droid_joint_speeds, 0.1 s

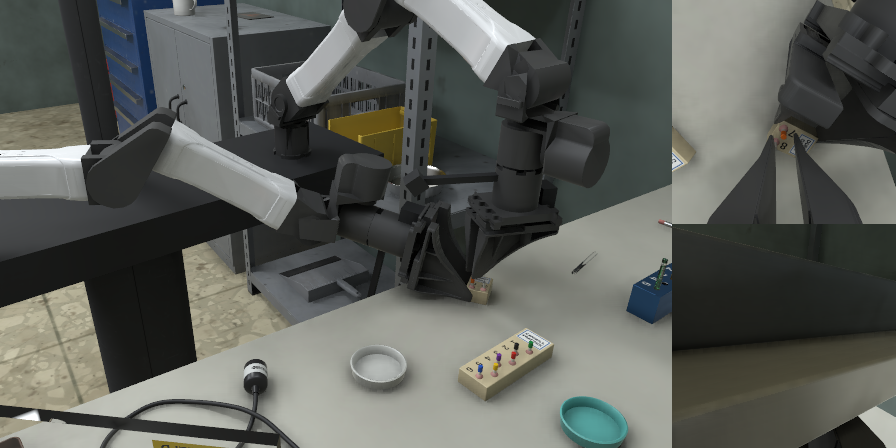R joints 61 92 31 -22 121 5, 489 301 9, 86 49 -16, -50 87 -1, 39. L joints -4 49 69 63 90 60, 503 293 51, 0 0 -100, -90 43 0, 16. Camera 926 -258 461, -71 54 -46, 61 80 0

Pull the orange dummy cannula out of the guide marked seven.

[0.00, 0.02, -0.11, 0.15, 0.00, 0.00, 0.55, 0.01, 0.01, 0.00, -0.01, 0.00, 0.00, 0.79]
